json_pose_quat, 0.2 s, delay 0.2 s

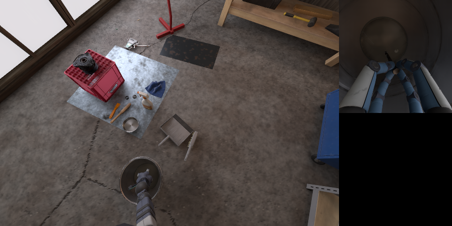R 112 149 184, 13 17 -98, 99 3 14, 12, tips 0 -14 146, 15 -1 147, 0 15 147, -14 0 146. Base. Camera 252 21 1213, 34 14 -93, 38 -93 0
{"arm": {"position": [0.112, 0.149, 0.184], "rotation": [0.012, -0.689, -0.717, -0.107], "gripper": 0.012, "thumb": [0.000, -0.014, 0.146], "index": [0.015, -0.001, 0.147], "middle": [0.000, 0.015, 0.147], "ring": [-0.014, 0.000, 0.146]}, "base": [0.000, 0.000, 0.000]}

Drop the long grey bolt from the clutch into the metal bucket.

{"arm": {"position": [0.110, 0.148, 0.167], "rotation": [0.012, -0.689, -0.717, -0.104], "gripper": 0.020, "thumb": [0.000, -0.019, 0.146], "index": [0.020, 0.000, 0.146], "middle": [0.001, 0.020, 0.146], "ring": [-0.020, 0.000, 0.146]}}
